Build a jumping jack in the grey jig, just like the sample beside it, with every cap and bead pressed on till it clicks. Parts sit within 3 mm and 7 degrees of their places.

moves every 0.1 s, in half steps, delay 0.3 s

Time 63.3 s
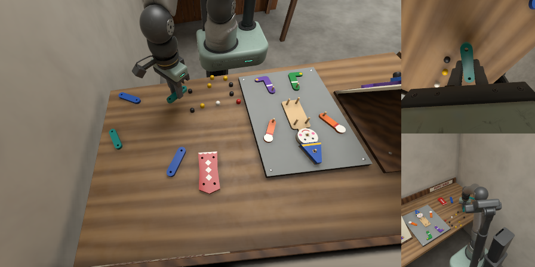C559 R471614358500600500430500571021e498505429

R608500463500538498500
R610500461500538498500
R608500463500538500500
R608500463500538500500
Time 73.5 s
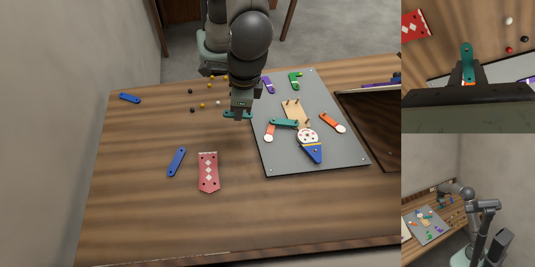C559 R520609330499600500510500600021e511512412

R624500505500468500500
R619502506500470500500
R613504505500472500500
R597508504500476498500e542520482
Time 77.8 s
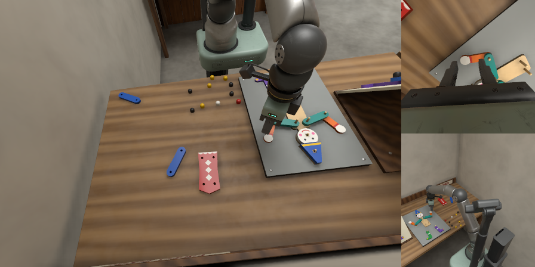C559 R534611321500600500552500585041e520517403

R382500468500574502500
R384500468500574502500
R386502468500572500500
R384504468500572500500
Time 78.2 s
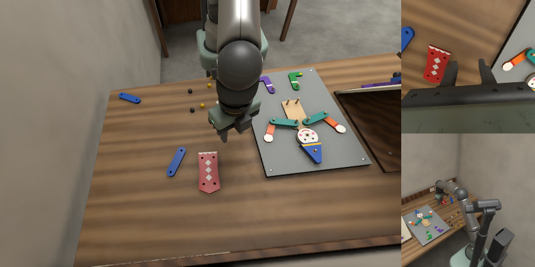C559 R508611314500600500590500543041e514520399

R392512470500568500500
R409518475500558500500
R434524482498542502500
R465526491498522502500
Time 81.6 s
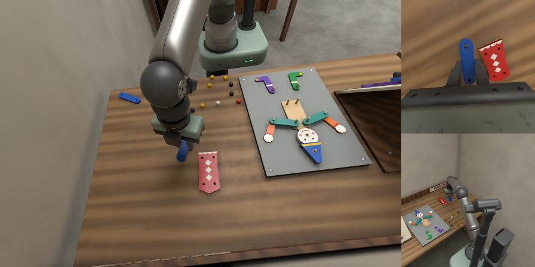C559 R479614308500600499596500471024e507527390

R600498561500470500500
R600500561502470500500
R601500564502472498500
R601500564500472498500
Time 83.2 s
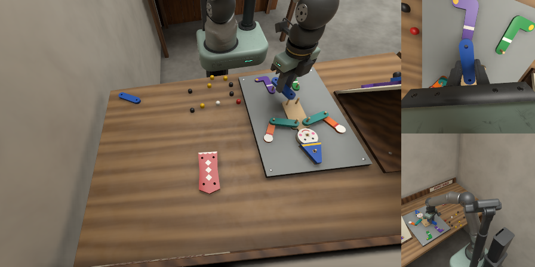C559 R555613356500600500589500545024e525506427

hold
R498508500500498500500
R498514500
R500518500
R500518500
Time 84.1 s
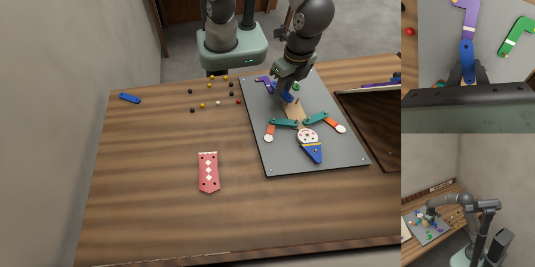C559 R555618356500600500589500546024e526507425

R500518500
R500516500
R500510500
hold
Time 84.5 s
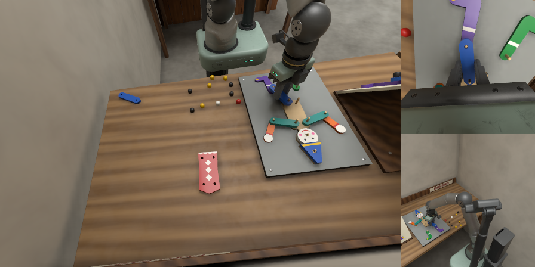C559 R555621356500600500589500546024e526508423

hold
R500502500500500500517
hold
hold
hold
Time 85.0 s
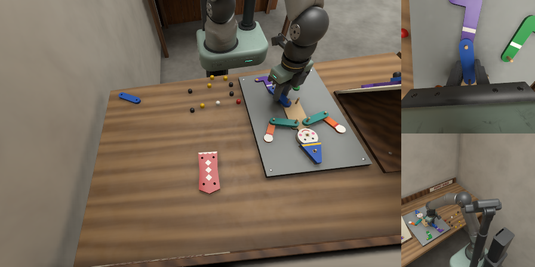C559 R555623356500600500589500546024e527508422

R500492500
R500480500
R487468501500498500500
R467460503500494500500
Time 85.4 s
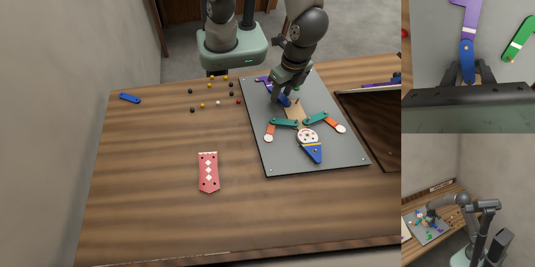C559 R555623356500600500589500546041e527508422

R435464507500492500500
R406478509500488500500
R390490510500484500500
R383496511500484502500
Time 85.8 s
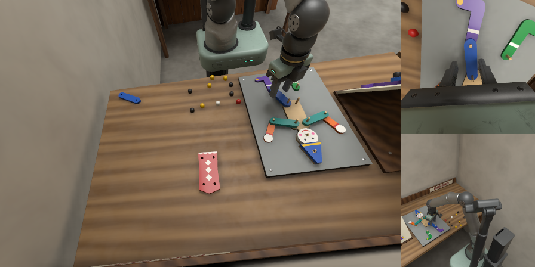C559 R553618356500600500588500547041e524506426

R381498512500484502500
R381500512502484500500
R381500512502484500500
R383502513500484500500
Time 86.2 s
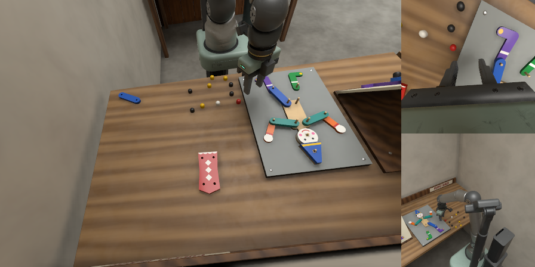C559 R528613359500600499582500557041e516504433

R381500512500484502500
R381500510500482502500
R383500511500482500500
R381500512500484500500
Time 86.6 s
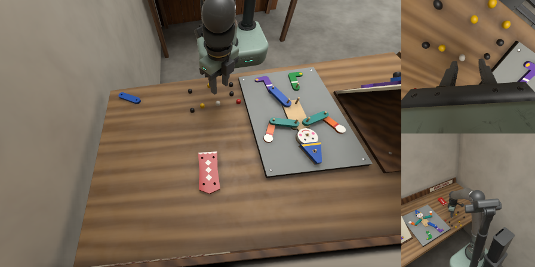C559 R505613361500600500575500566041e510503435

R381500512500484502500
R383500511500484502500
R381500510500484502500
R381500510500482500500
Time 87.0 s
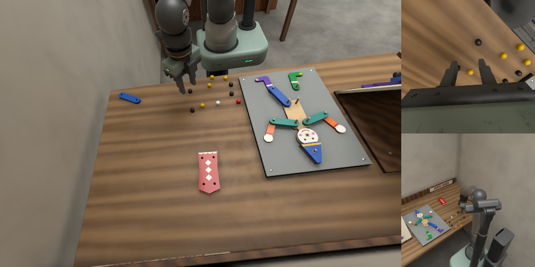C559 R475613364501600500565500576041e505504432

R381500512500482500500e461520461
R381502512500484502500
R392504510500486502500
R404510509500486500500
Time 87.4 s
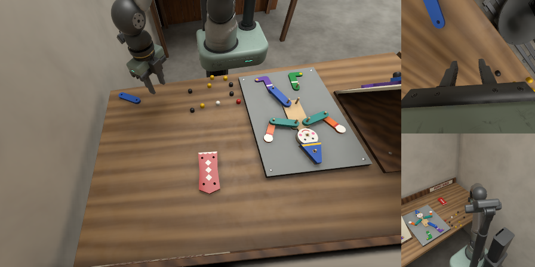C559 R448613366501600500555500584041e497507425

R431516506500490500500
R465520503500496502500
R487516501500498502500
hold
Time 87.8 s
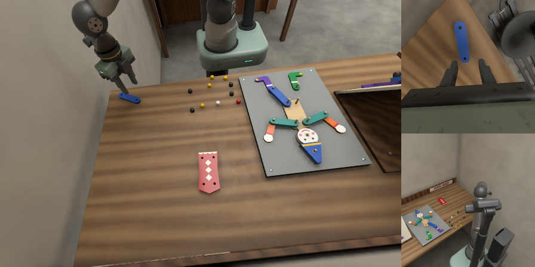C559 R424614368501600500544500590041e486512417

R500502500
hold
hold
R500510500
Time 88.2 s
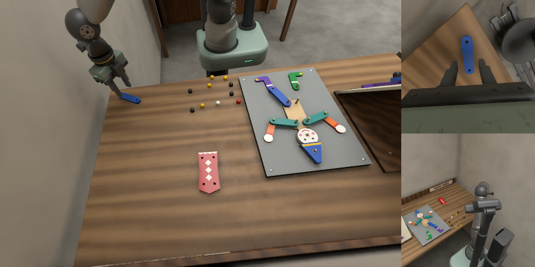C559 R419618369500600500542500591041e483514415

R500520500
R502530500
R502534500
R500532498
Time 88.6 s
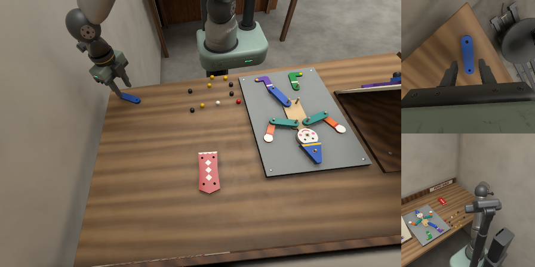C559 R419618369500600500542500591041e482515415

R500528500
R500518500
R500510500
hold
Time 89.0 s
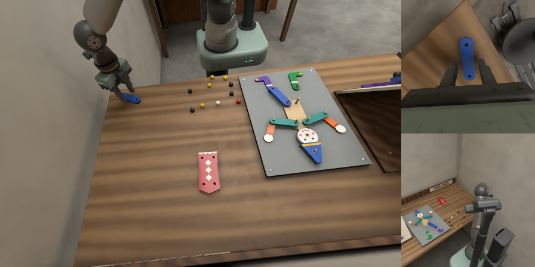C559 R419625369500600500542500591041e481517413

hold
hold
R500500500500500500460
hold
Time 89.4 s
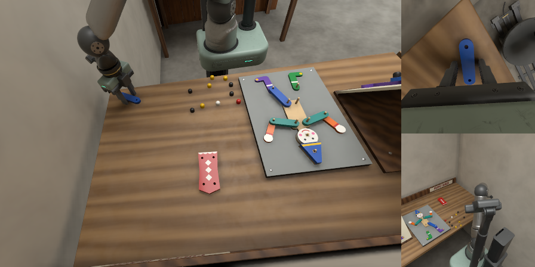C559 R419628369500600500542500591041e480517412

hold
hold
R500494500
R500482500
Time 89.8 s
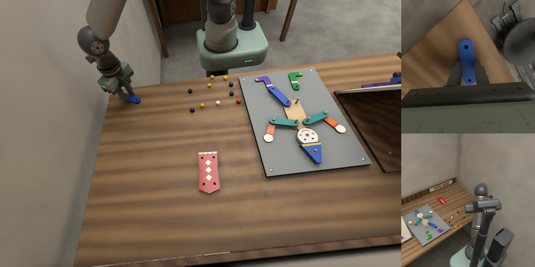C559 R419628369500600500542500591024e480517412

R506462499500502500500
R519440498500506500500
R542432496500512500500
R571436494500518500500
R595452493502524498500
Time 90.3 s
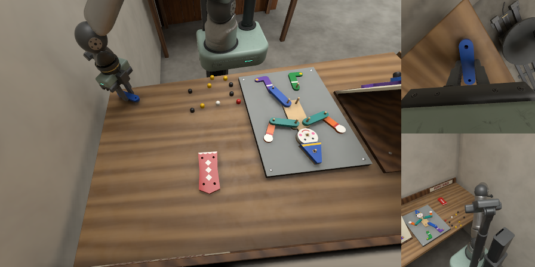C559 R420624369500600500543500590024e481516413

R610472492502530498500
R616488491500532500500
R616496491500532500500
R617500489500532498500
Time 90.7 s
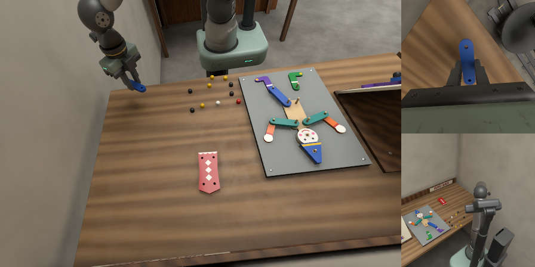C559 R431611368500600499552501585024e492509422

R617500489500532498500
R618500492500532500500
R616500491500532500500
R617500489500532498500
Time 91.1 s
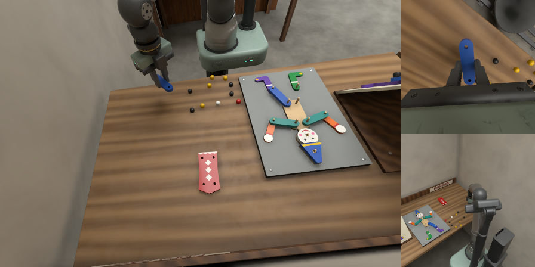C559 R460609366500600500574500568024e503504431

R617500489500532498500
R619500490500532500500
R618500492500532500500
R616500491500532498500
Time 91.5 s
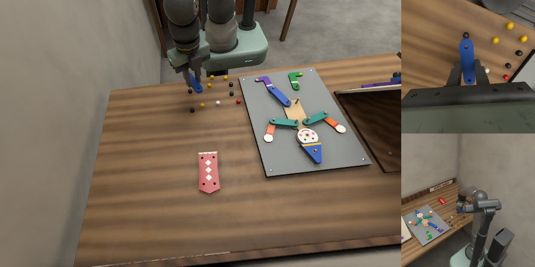C559 R487609364500600500588500548024e508502438

R614500491500532498500
R616500491500532500500
R617500489498532500500
R617500489498532498500
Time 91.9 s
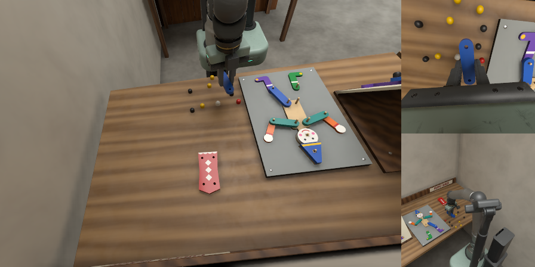C559 R513609362500600500597500525024e512502438

R617500489500532498500
R612502490500530500500
R606506491500528500500
R589508494500524498500
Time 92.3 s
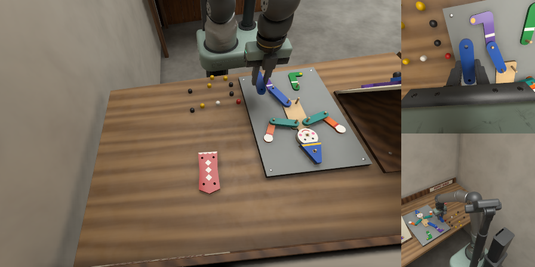C559 R536609360499600500600501504024e518503435

R571512494500520498500e537512481
R546516497498514500500
R521518498498506500500
R504512499
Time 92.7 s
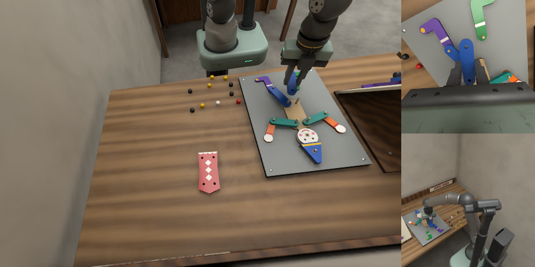C559 R562610358499600500598501479024e527506428

R502506500
hold
hold
hold
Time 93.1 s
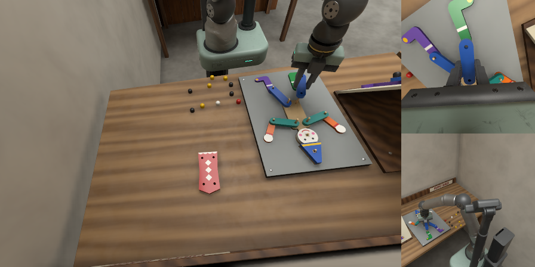C559 R569613358500600500596500473024e531508426

R498508500
R498514500500498500500
R500516500
R500516500
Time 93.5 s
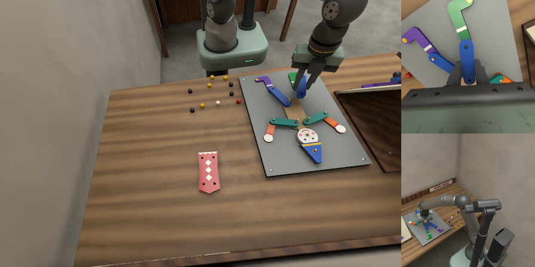C559 R569614358500600500596500473024e531508425

R500518500
R500518500
R500516500
R500516500
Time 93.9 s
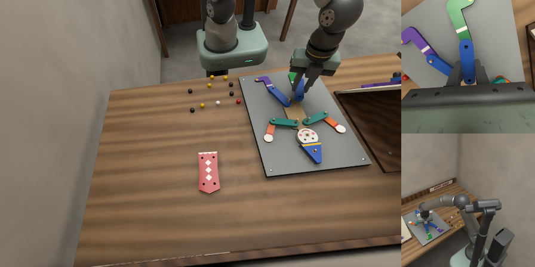C559 R569617358500600500597500474024e532509424

R500516500
R500516500
R500510500
hold
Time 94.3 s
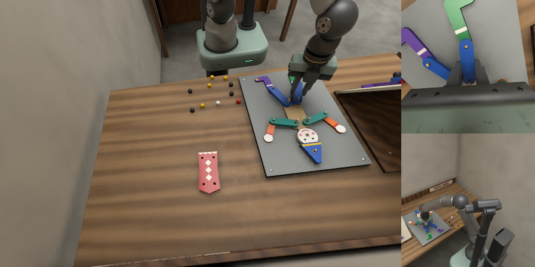C559 R569621358500600500597500474024e533510422

hold
R500502500500500500528
hold
hold
hold
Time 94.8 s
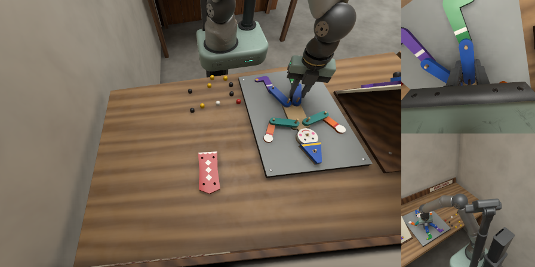C559 R569623358500600500597500474024e533510421

R500492500
R500480500
R489464492
R474448478500498500500
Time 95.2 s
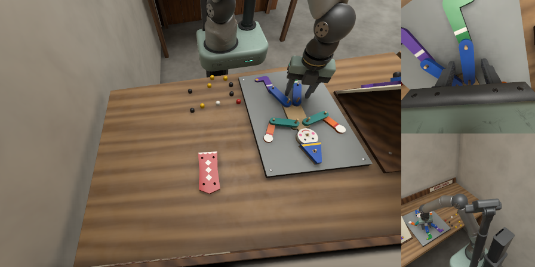C559 R569623358500600500597500474052e534510421

R449448459500494500500
R427462440500492500500
R411478427500490500500
R406490421500490500500
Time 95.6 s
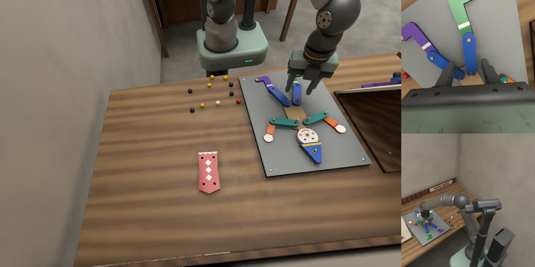C559 R566615355500600500597500475052e531509424

R406498421500490500500
R406500421500488500500
R406500423500488502500
R404500423500490502500
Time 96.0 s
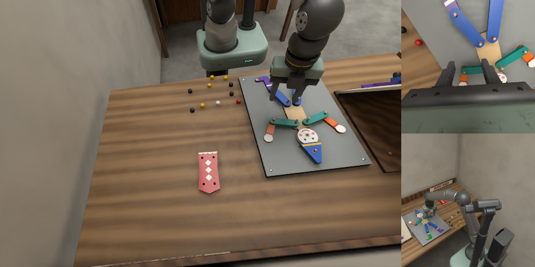C559 R548610340500600500598500482052e526510418

R406500423500490500500
R406502421500490500500
R406504421500490500500
R406508423498490500500
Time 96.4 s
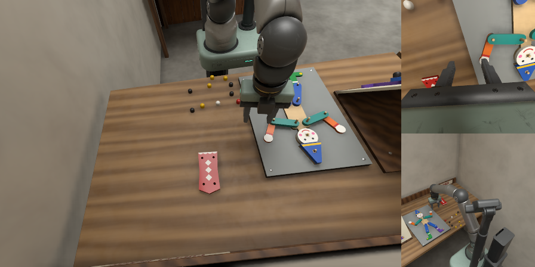C559 R526609323500600500600500490052e520516406

R413516429498490500500
R427526440500492502500
R450532457500494502500
R475532481
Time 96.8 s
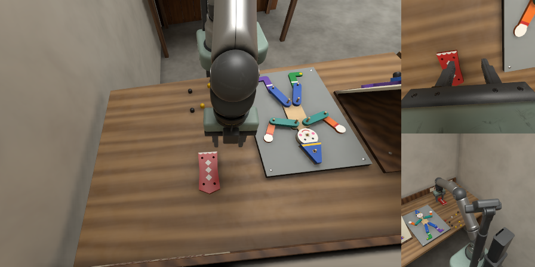C559 R505610305500600500600500498052e512526392

R493522494
R500510498
hold
hold
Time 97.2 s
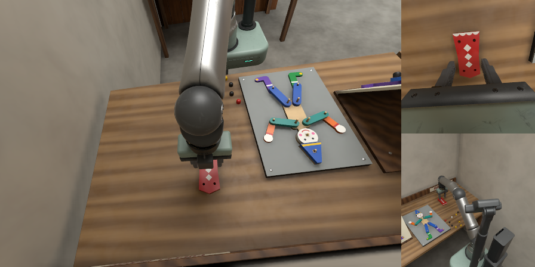C559 R494617296500600501600500503052e506536382

hold
R500500500500500500517
hold
hold
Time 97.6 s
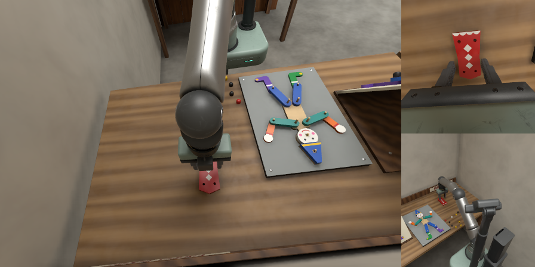C559 R494618295500600500600500503052e506537382

hold
R500504500
R500512500
R500522502
R500534500
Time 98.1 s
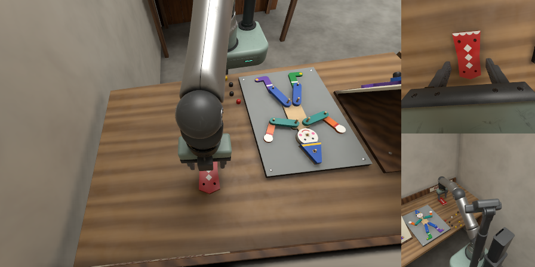C559 R494618295500600500600500503069e506537382

R500536500
R500530500498500500500
R502520500
R500514500
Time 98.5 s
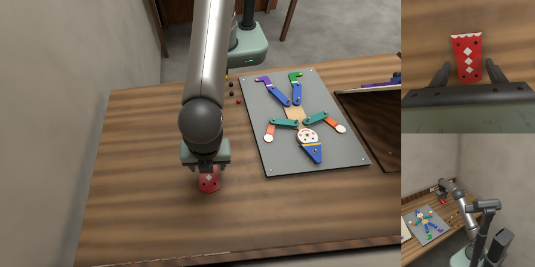C559 R494624295500600500600500503069e506538381

R500508500
hold
hold
hold
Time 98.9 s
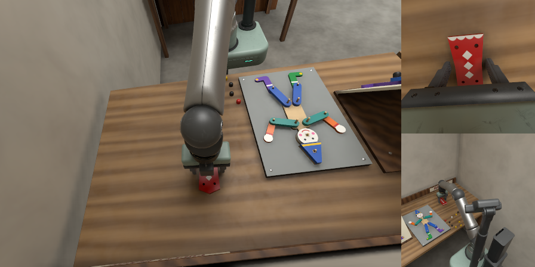C559 R494628295500600500600500503069e506539380

R500500500500500500460
R500500500500500500460
R500500500500500500460
R500500500500500500490
R500494500500500500490
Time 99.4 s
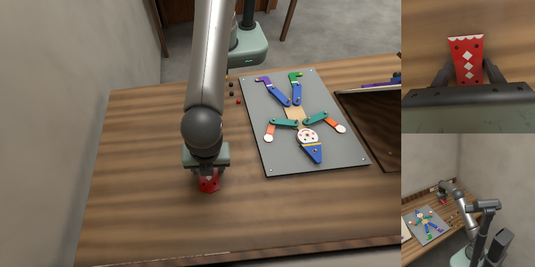C559 R494628295500600499600500503052e506539380

R500480500500500498490
R504460503500496500500
R511436506500486500500
R524428513500470500500
R538436524500450500500
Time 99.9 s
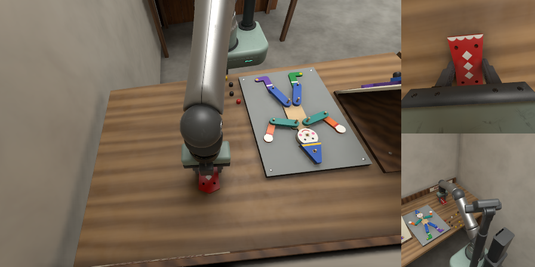C559 R494626295500600500600500503052e506538380

R551456531500434500500
R556474534502426500500
R560488537502422500500
R560496537500422500500
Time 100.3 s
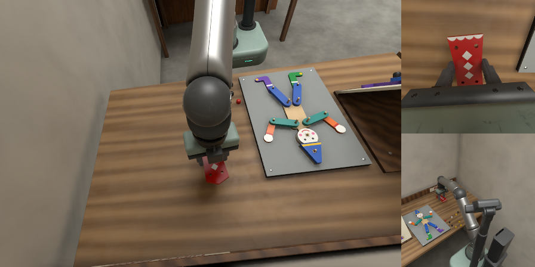C559 R499612299500600499596500526052e507531386

R558498536500422500500
R560500535500422500500
R560500537500422500500
R560500537500420500500
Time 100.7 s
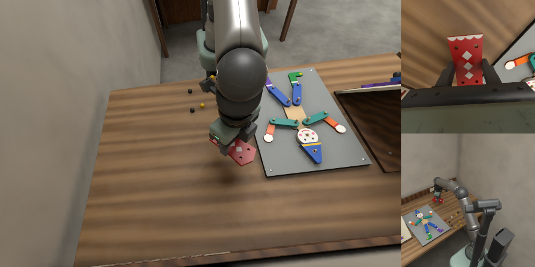C559 R512609307500600500565500576052e509524394

R560500535502420500500
R560500537502422500500
R560500537500422498500
R558498536500422498500
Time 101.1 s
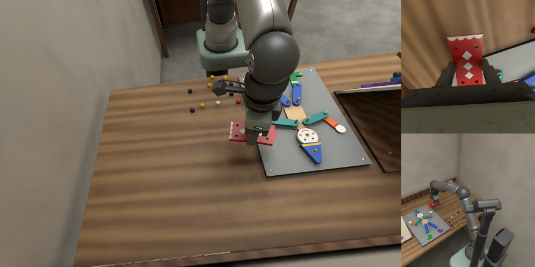C559 R525609315500600500509500600052e510520399

R558500536500422498500
R560500535500422498500
R560500535500422500500
R560502537500422500500
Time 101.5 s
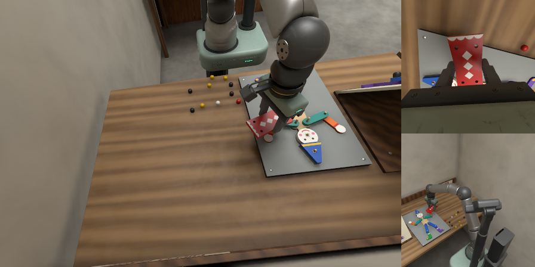C559 R538609323500600500451500587052e510517403

R558504536500426498500
R552508533500430498500
R545514528500438500500
R536524522500452500500
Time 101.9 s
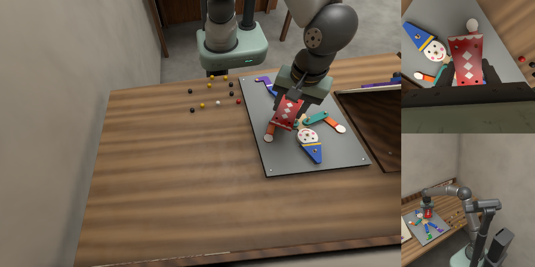C559 R552609331500600500410500543052e512516405

R526526513500468498500
R511524506500486500500
R502516502
R500506500500500500500
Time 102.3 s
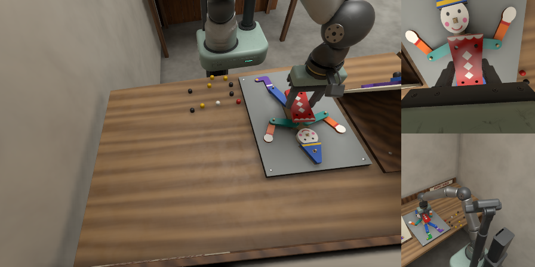C559 R562612338500600501400500497052e513517403

R500500500
hold
hold
R500506498
